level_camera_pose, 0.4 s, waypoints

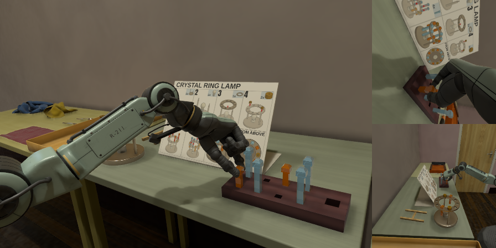R 102 315 618, 49 80 -36, 59 0 81, 5, tips 20 39 148, 22 73 150, 8 52 84, -14 48 74. Base. Camera 397, -3 29 96, 100 9 0
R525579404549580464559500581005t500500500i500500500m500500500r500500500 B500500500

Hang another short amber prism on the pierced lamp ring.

R525576404548580464559500581000t501509498i501491498m500500494r500501495
